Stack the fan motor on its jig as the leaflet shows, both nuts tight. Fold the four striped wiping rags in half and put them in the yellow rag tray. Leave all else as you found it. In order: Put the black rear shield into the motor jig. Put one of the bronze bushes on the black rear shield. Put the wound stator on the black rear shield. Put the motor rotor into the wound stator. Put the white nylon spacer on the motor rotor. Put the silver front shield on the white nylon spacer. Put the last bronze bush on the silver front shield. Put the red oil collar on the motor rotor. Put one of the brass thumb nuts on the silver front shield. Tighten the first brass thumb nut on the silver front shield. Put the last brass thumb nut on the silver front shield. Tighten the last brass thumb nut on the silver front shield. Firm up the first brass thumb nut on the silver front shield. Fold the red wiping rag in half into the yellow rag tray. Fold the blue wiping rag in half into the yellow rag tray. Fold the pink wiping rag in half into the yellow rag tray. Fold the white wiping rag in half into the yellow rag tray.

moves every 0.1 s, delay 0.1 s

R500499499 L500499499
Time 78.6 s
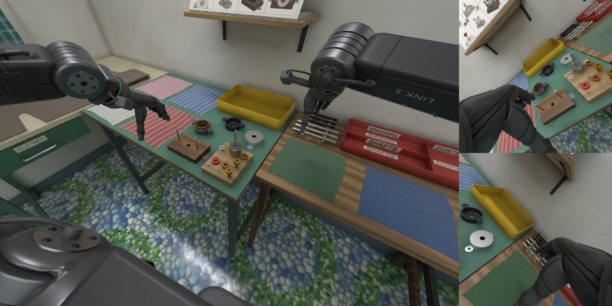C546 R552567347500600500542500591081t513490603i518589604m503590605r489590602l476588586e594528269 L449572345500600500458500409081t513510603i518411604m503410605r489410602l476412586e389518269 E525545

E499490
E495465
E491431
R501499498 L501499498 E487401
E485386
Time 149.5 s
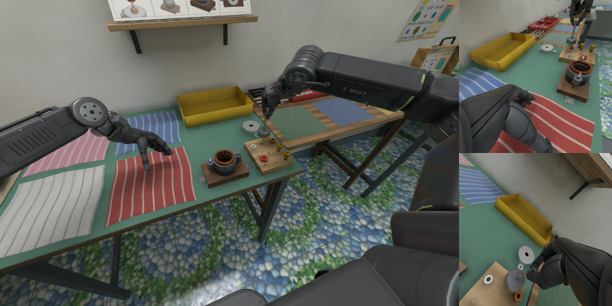C546 R531579371500600500468500595000t513533604i513547605m505538552r491535547l482535543e601539305 L448596338539582459465472410081t513510603i518411604m503410605r489410602l476412586e392555265 E480545

hold
hold
hold
R499493498
R498487498
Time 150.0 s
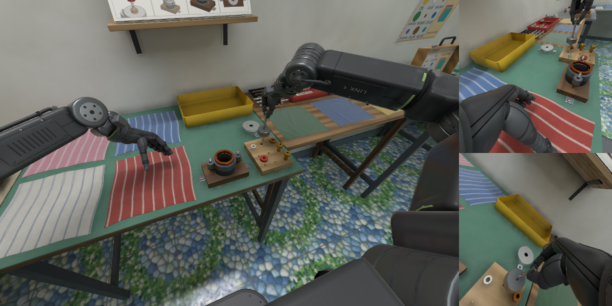C546 R531578371500600500468500595000t513533604i513547605m505538552r491535547l482535543e601539305 L448596338539582459465472410081t513510603i518411604m503410605r489410602l476412586e392555265 E480545

R497479497
R495474497
R494471495
R491471493
R487476488501499500500
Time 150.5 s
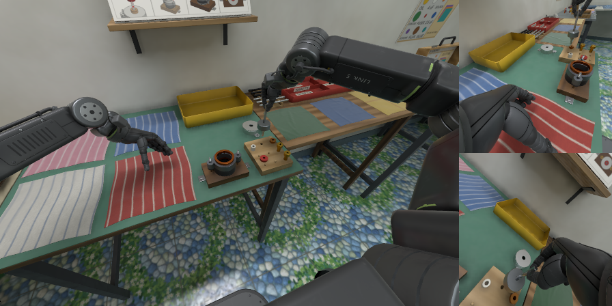C546 R530571371500600500468500595000t513533604i513547605m505538552r491535547l482535543e600537306 L448596338539582459465472410081t513510603i518411604m503410605r489410602l476412586e392555265 E480545

R482482484501498500500
R479488481501497500500
R477492479500496500500
R476495479500496500500
R476496478e492491504
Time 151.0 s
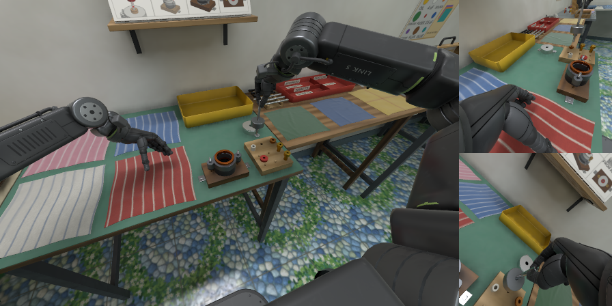C546 R523565365500600501465499594000t513533604i513547605m505538552r491535547l482535543e598534307 L448596338539582459465472410081t513510603i518411604m503410605r489410602l476412586e392555265 E480545

R476496478501497501500e491490504
R476496478501497501500
R476496478501496501500
R476497478500496500500e489488504
R476497478500496500500e489484502
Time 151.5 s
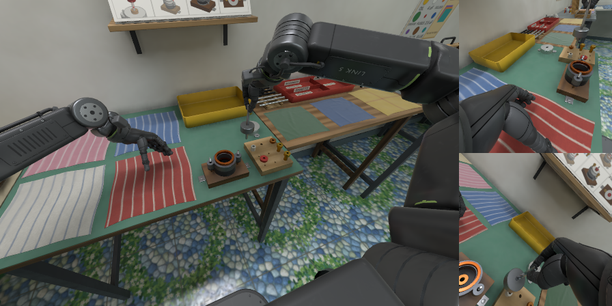C546 R514565357499600502461498592000t513533604i513547605m505538552r491535547l482535543e595531308 L448597338539582459465472410081t513510603i518411604m503410605r489410602l476412586e392555266 E480545

R476498478500496501500e486485503
R477498478500496501500e488488503
R477498478500496501500e488490504
R477498478500496501500
R477500478500496501500
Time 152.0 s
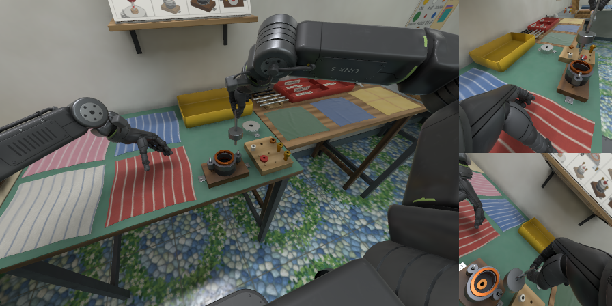C546 R505564349499600502456498590000t513533604i513547605m505538552r491535547l482535543e591526309 L448597338539582459465472410081t513510603i518411604m503410605r489410602l476412586e392555266 E480545

R479505479500496501500
R482510482
R488513487
R493512493500498500500
R497508496500499500500
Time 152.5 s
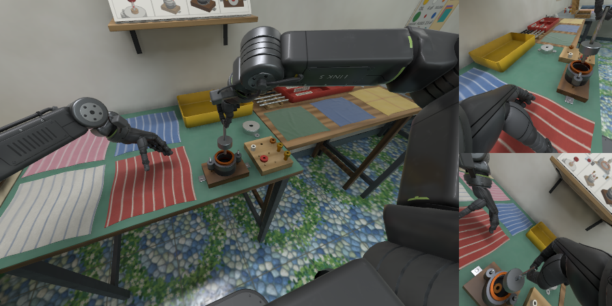C546 R498567343498600502453497588000t513533604i513547605m505538552r491535547l482535543e586524311 L448597338539582459465472410081t513510603i518411604m503410605r489410602l476412586e393555266 E480545

R499504498
hold
hold
hold
R501501499
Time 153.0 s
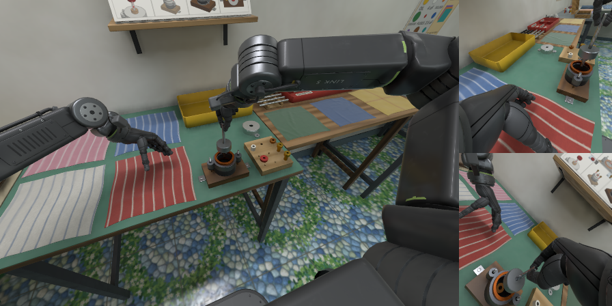C546 R497569342498600502452497588000t513533604i513547605m505538552r491535547l482535543e585525312 L448597338539582459465472410081t513510603i518411604m503410605r489410602l476412586e393555266 E480545

R501503499501500501500
R501506499
R501509499
R501510499
R500511499
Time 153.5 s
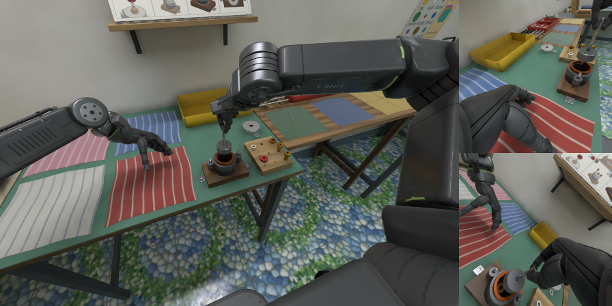C546 R498572342497600502452496588000t513533604i513547605m505538552r491535547l482535543e586526312 L448597338539582459465472410081t513510603i518411604m503410605r489410602l476412586e392555266 E480545

R500511499
R500512499
R500511499
R500511498
R500509498
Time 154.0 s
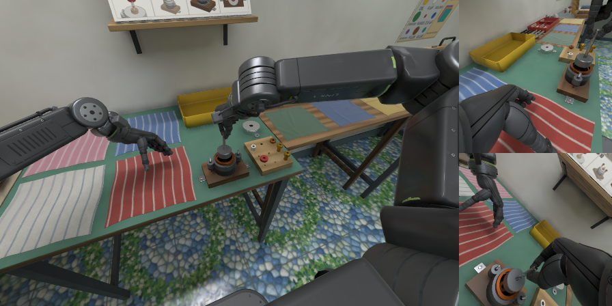C546 R498576342497600502452496588000t513533604i513547605m505538552r491535547l482535543e586528313 L448597338539582459465472410081t513510603i518411604m503410605r489410602l476412586e393555266 E480545

R500507499
R500504499
hold
hold
hold
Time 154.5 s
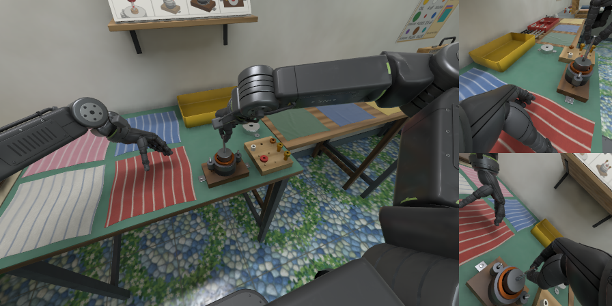C546 R498579342497600502452496588000t513533604i513547605m505538552r491535547l482535543e586529314 L448597338539582459465472410081t513510603i518411604m503410605r489410602l476412586e393555266 E480545

hold
R500499498500500501500
hold
hold
Rt504520492r500501499
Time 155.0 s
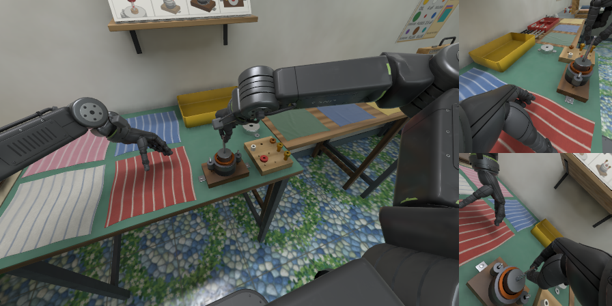C546 R497579342496600502452496588000t513533604i513547605m505538552r491535547l482535543e586530314 L448597338539582459465472410081t513510603i518411604m503410605r489410602l476412586e393555266 E480545

hold
hold
hold
hold
hold
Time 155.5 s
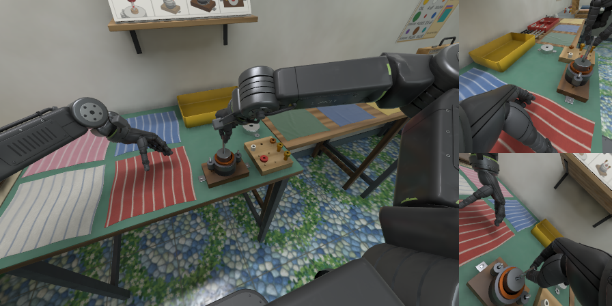C546 R497579342496600502452496588000t514533604i513547605m505538552r491536547l482535543e586530314 L448597338539582459465472410081t513510603i518411604m503410605r489410602l476412586e393555266 E480545

hold
hold
hold
hold
hold
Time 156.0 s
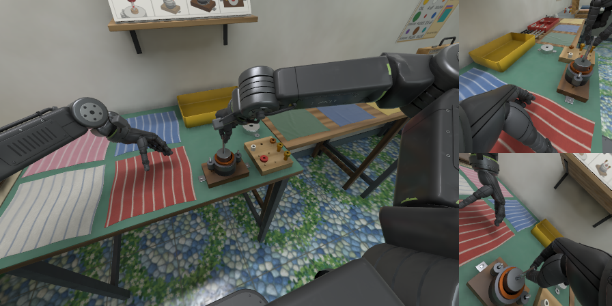C546 R497579342496600502452496588000t514533604i513547605m505538552r491536547l482535543e586530314 L448597338539582459465472410081t513510603i518411604m503410605r489410602l476412586e393555266 E480545

hold
hold
hold
hold
hold
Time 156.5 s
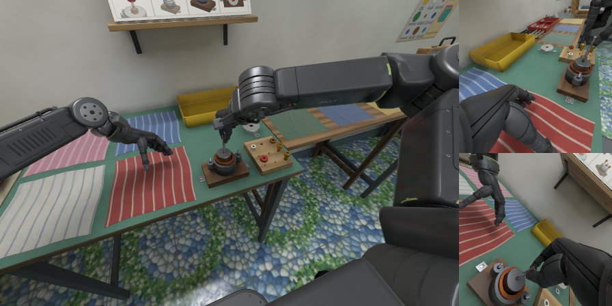C546 R497579342496600502452496588000t514533604i513547605m505538552r491536547l482535543e586530314 L448597338539582459465472410081t513510603i518411604m503410605r489410602l476412586e393555266 E480545

hold
Rt502520491
hold
hold
hold
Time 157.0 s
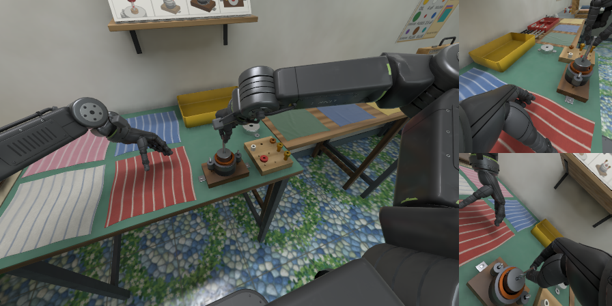C546 R497579342496600502452496588000t514533604i513547605m505538552r491536547l482535543e586530314 L448597338539582459465472410081t513510603i518411604m503410605r489410602l476412586e393555266 E480545

hold
hold
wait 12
R500498499499500500500
hold
hold
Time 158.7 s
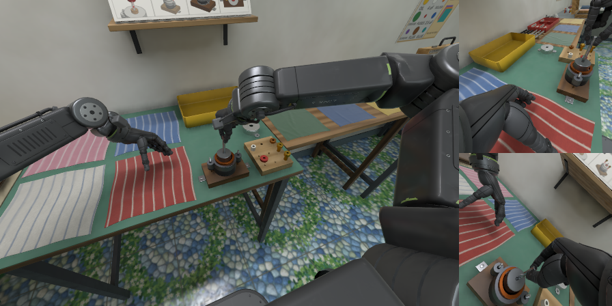C546 R497579342496600502452496588000t514533604i513547605m505538552r491536547l482535543e586530314 L448597338539582459465472410081t513510603i518411604m503410605r489410602l476412586e393555266 E480545

R500499499499500500500
Rt501520491
hold
hold
hold
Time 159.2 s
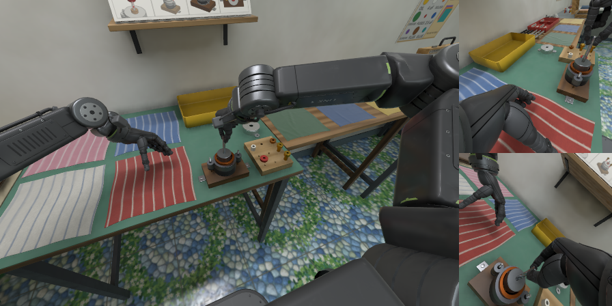C546 R497579342496600501452498588000t513533604i513548605m505538552r491536547l482535543e586530314 L448597338539582459465472410081t513510603i518411604m503410605r489410602l476412586e393555266 E480545

hold
hold
hold
hold
hold
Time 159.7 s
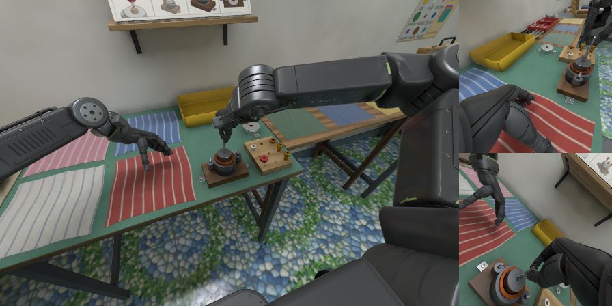C546 R497579342496600501452498588000t513533604i513548605m505538552r491536547l482535543e586530314 L448597338539582459465472410081t513510603i518411604m503410605r489410602l476412586e393555266 E480545

hold
hold
hold
R500498498
hold
R500499498
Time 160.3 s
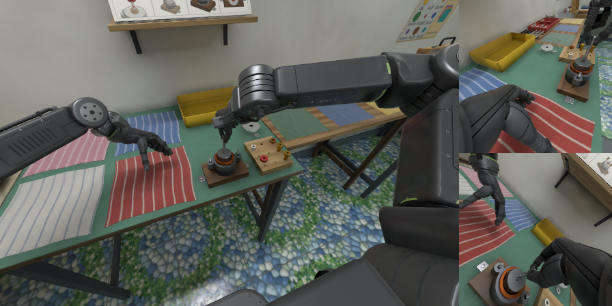C546 R497579342496600501452498588000t513533604i513548605m505538552r491536547l482535543e586530314 L448597338539582459465472410081t513510603i518411604m503410605r489410602l476412586e393555266 E480545

hold
R500500499
R500500499
R500501499
hold
R500502498
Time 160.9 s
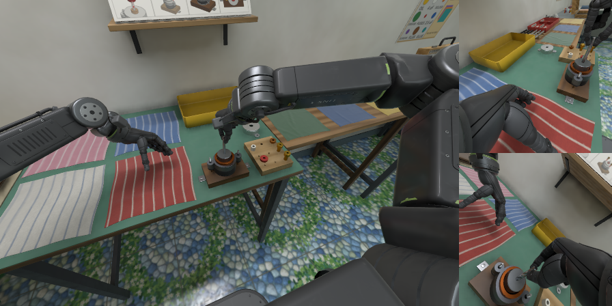C546 R497580342496600501452498588000t513533604i513548605m505538552r491536547l482535543e586530314 L448597338539582459465472410081t513510603i518411604m503410605r489410602l476412586e393555266 E480545

hold
R500502499
hold
hold
hold
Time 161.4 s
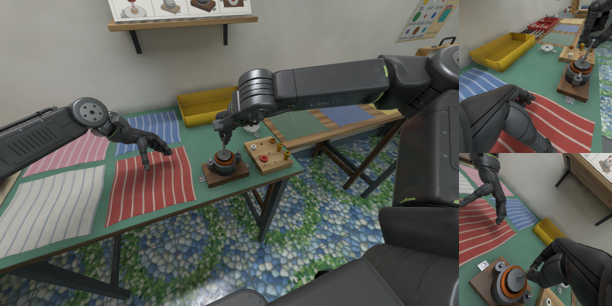C546 R497581342496600501452498588000t513533604i513548605m505538552r491536547l482535543e586530314 L448597338539582459465472410081t513510603i518411604m503410605r489410602l476412586e393555266 E480545

hold
R500500498
R500501498e497497500
R500503498
R500504499
R500505499
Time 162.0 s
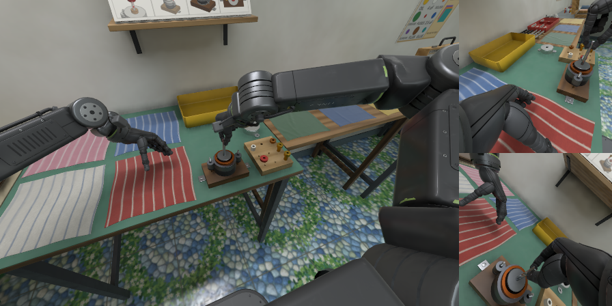C546 R497582342496600501452497588000t513533604i513548605m505538552r491536547l482535543e586530314 L448597338539582459465472410081t513510603i518411604m503410605r489410602l476412586e393555266 E480545

R500505499
R500505499
R500504499t503520491
R500504499
R500503498
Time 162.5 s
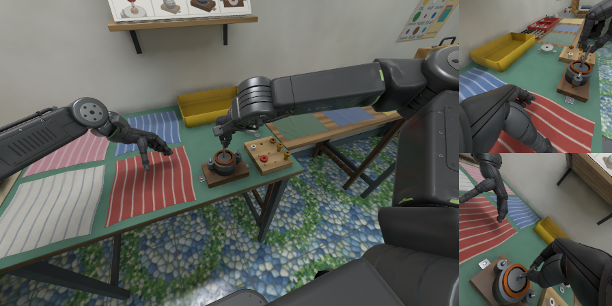C546 R497584342496600501452498588000t513533604i513548605m505538552r491536547l482535543e586531314 L448597338539582459465472410081t513510603i518411604m503410605r489410602l476412586e393555266 E480545

R500502498
R500501499
R500500499
hold
hold
R500499499t503515494i503485494
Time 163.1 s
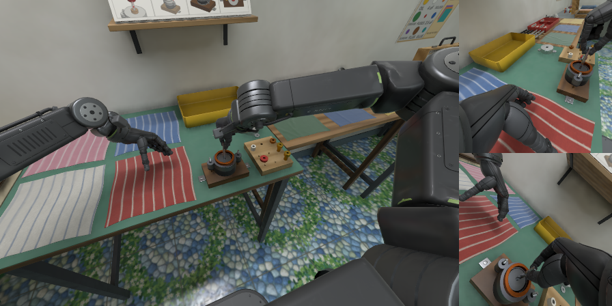C546 R497585342496600501452498588000t513533604i513548605m505538552r491536547l482535543e586531315 L448597338539582459465472410081t513510603i518411604m503410605r489410602l476412586e393555266 E480545

Rt501505498i501495498
Rt500499500i500501500
Rt499499500i499501500
Rt499498500i499501500
Rt500498500i499502500
Rt500493500i499506500m500500501r500499501l500500501
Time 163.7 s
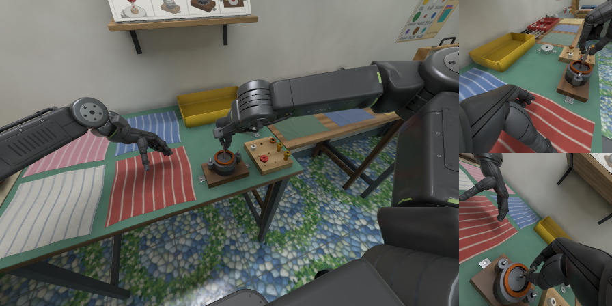C546 R497585342496600501452498588001t513530605i513550605m505538552r491536547l482535543e586531315 L448597338539582459465472410081t513510603i518411604m503410605r489410602l476412586e393555266 E480545

Rt500492500i499508500m500497503l501498502
Ri500505500m500500505r500498505l500498504
Ri500502500m500498505r500499503l500499503
Rm500500506r500499503l500500502
Rr500500504l500501503
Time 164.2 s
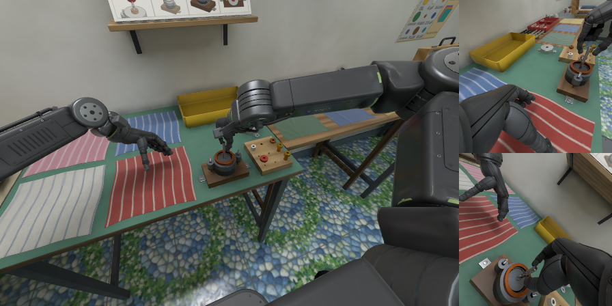C546 R497585342496600501452498588011t512523604i513557605m506536557r491534551l482533546e586531315 L448597338539582459465472410081t513510603i518411604m503410605r489410602l476412586e393555266 E480545

Rm500501504
Rm500500502r500500504
Rm500500501r500500502
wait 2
R500495499
R500490499
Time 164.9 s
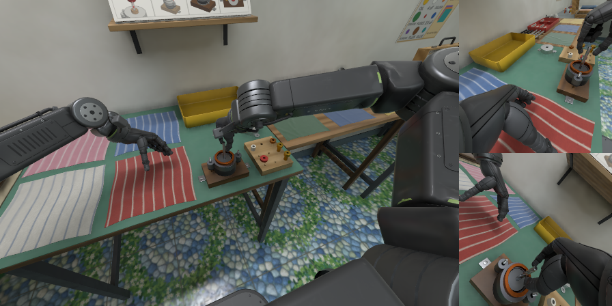C546 R497585342496600501452498588012t512522604i513557605m506536562r491534555l481534549e586531315 L448597338539582459465472410081t513510603i518411604m503410605r489410602l476412586e393555266 E480545

R500483499
R501478499
R506480503500501499500
R512485508499502498500
R516492513499503498500
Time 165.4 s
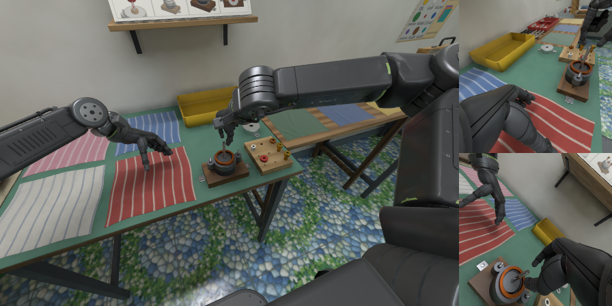C546 R498579343497600501452498588012t512522604i513557605m506536562r491534555l481534549e586529314 L448597338539582459465472410081t513510603i518411604m503410605r489410602l476412586e393555266 E480545

R519496516500504498500
R521499516500504498500
R521500516500504498500
R518501514
R514501510500502499500
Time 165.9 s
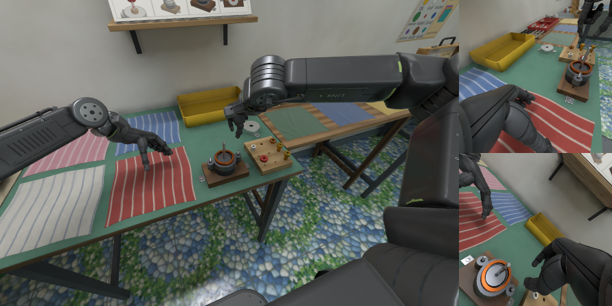C546 R505578349499600500457500590012t512522604i513557605m506536562r491534555l481534549e590531311 L448597338539582459465472410081t513510603i518411604m503410605r489410602l476412586e392555266 E480545

R508500506
hold
hold
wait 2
Rt500496501i500505501m499500504
Rt500487502i500515502m499504519
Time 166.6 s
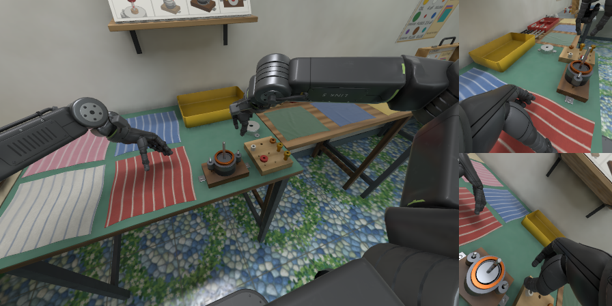C546 R508578351500600500458500591012t512522604i513557605m506536562r491534555l481534549e592532311 L448597338539582459465472410081t513510603i518411604m503410605r489410602l476412586e392555266 E480545

Rt500476501i502524501m498523537
Rt500472498i505526498m499544538
Rt500478497i505519497m499544525
Ri506510498m502535508
Ri503504499m502518501
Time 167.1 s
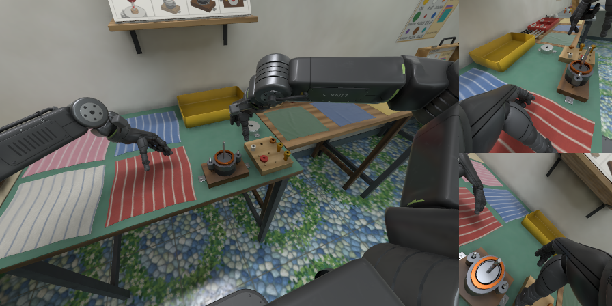C546 R508578351500600500458500591072t512494605i517585606m503572605r491534555l481534549e592532311 L448597338539582459465472410081t513510603i518411604m503410605r489410602l476412586e392555266 E480545

hold
R501500499t500502501i501497501m501497500l501499501
R502501501500501500500t500508502i500492501m500489500
R504503502t500514501i500488500m500489499
R507506505t500512501i500489500m500490500
